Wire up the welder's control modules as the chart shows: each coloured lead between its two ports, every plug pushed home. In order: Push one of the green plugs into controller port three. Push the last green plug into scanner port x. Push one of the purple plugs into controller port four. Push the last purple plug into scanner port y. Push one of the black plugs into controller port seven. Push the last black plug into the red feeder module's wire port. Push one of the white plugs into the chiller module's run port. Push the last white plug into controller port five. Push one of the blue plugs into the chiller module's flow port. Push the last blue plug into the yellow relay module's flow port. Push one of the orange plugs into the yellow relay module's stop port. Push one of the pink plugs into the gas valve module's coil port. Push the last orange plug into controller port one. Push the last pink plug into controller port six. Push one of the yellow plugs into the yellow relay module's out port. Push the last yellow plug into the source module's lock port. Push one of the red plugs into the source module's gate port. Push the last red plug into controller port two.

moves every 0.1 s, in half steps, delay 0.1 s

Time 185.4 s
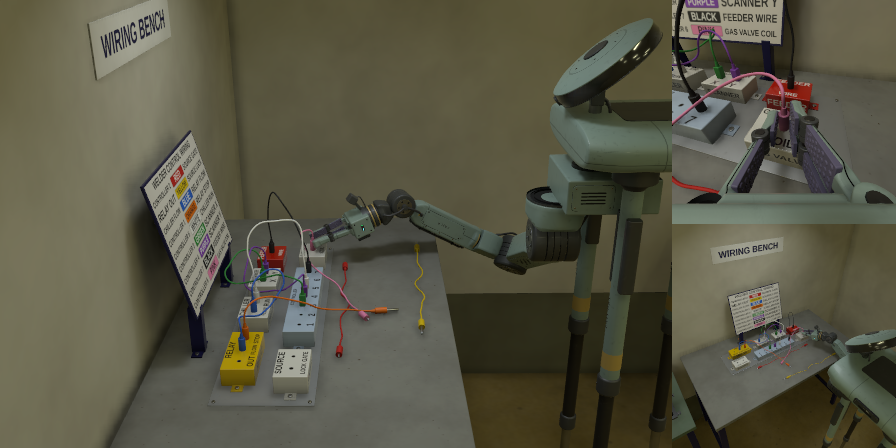C522 R481702725407532481480500598019e618724739

R500498500
hold
hold
R504498501
R526486505
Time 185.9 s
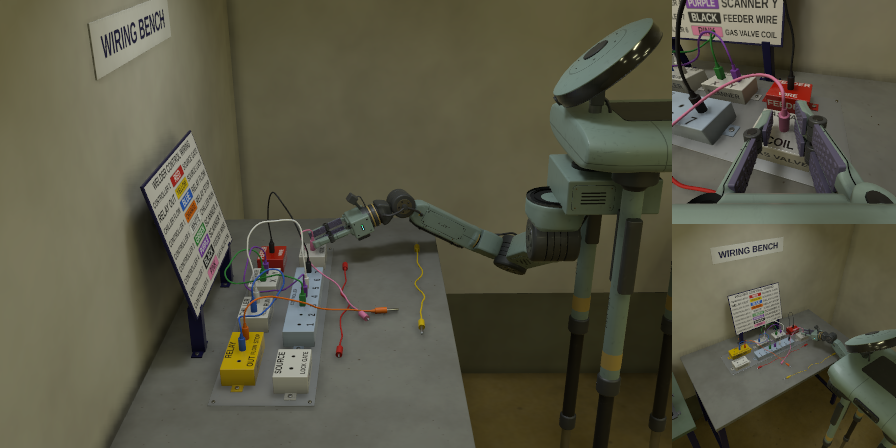C522 R482702725407532481480499598028e618724739

R550474508501500498500
R573464498503500488500
R586466481507502475500
R597480459511502460500e544410537
R602494439513502447500e530384542
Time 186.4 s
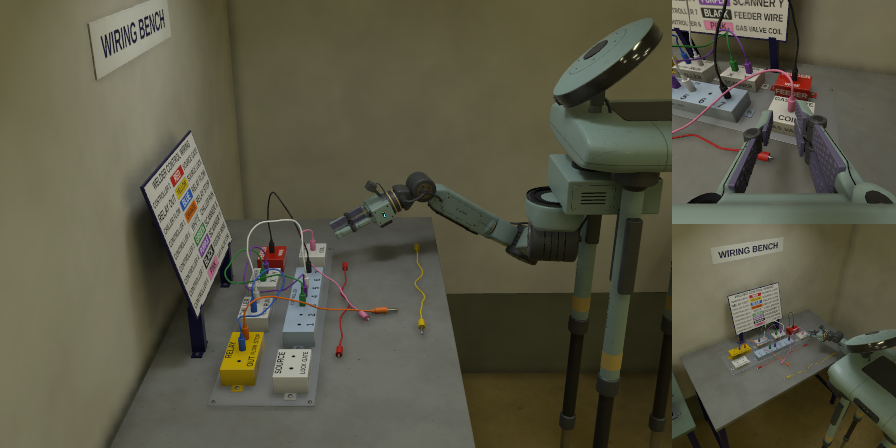C522 R499694723412545484481498598028e627718742

R597504428514502442500
R586508422514504442500
R566506415512504441500
R547504405513504439500
R528504394515504440500
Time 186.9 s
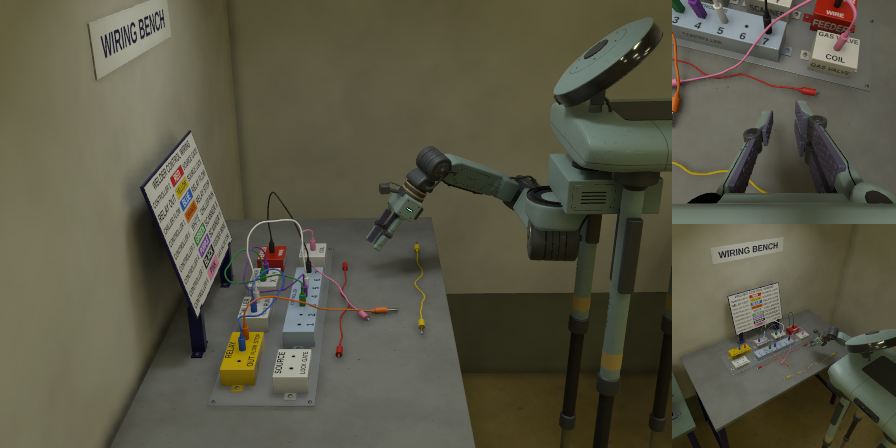C522 R522695702447584495483495598028e626685751

R511504387514506442500
R498502381512506441500
R490502381512506441500
R483500385512506443500
R475502389511508445500
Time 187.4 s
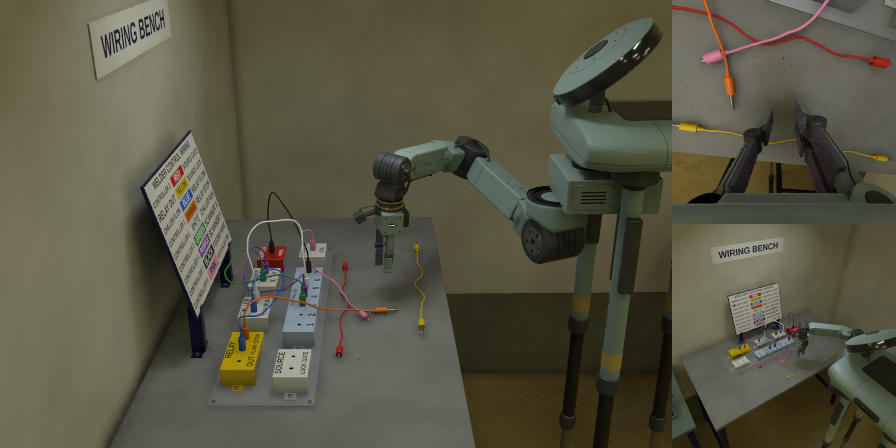C522 R522696668505599510485491598028e574649733

R467512397510508449500
R466526414508504457500e395506392
R480538453505502476500e446502435
R494544486e483506481
R500528500499500502500e499506502
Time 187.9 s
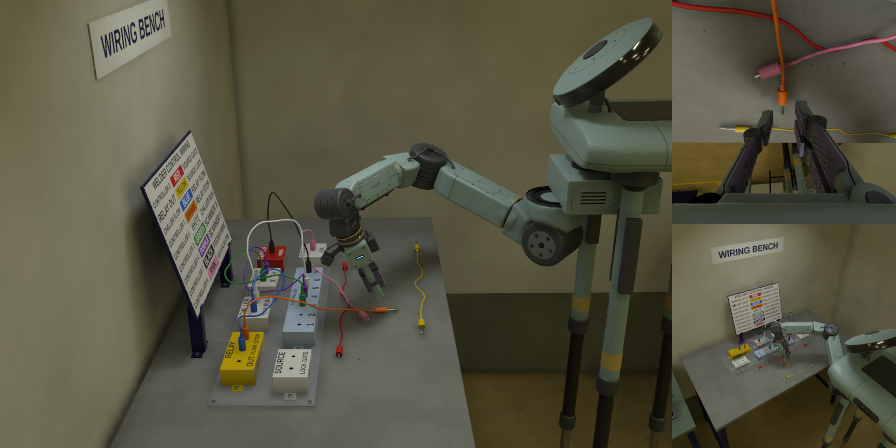C522 R516702650537592516486489598028e551647711

Re501502502
hold
hold
hold
hold
hold
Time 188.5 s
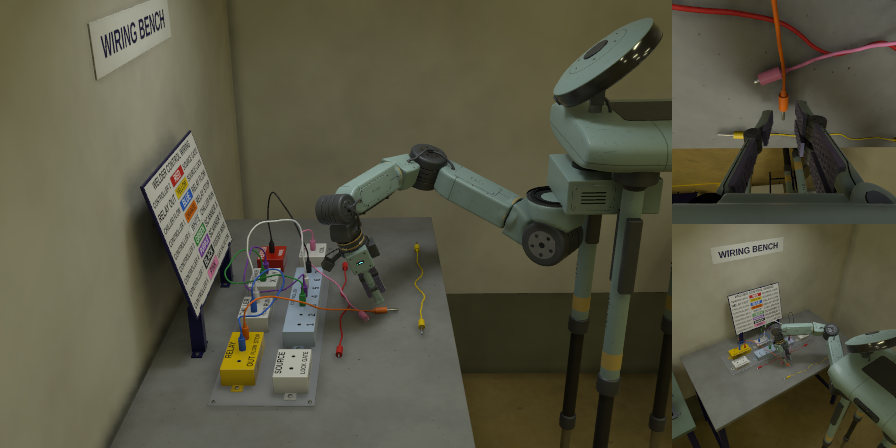C522 R516705650536592515486489598028e551648711

R499520502498502499500
R497540503
R497544503
R499536504500500500472
R499520502
